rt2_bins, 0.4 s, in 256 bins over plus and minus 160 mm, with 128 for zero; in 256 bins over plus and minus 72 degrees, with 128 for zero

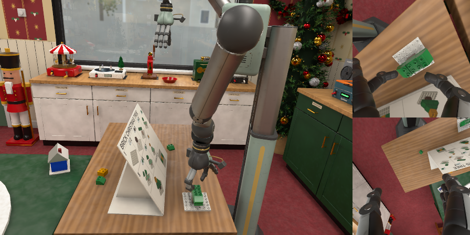R 410 -37 526, 0 0 -100, 0 100 0, 126, tips 0 -75 145, 23 74 147, 0 74 147, -23 74 147. L 133 422 74, -1 -1 -100, 39 92 -1, 52, tips 0 36 131, 23 -102 129, 0 -34 133, -23 -100 132. Base. Camera 64 1168 621, 20 -91 -36, -97 -24 6

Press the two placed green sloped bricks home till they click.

0 128 128 128 128 128 128 0 128 128 128 128 128 128 128 128 128 128 128 128 126 134 127 129 128 177 150 128 128 128 128 128 128 128 128 128 128 128 128 128 128 128
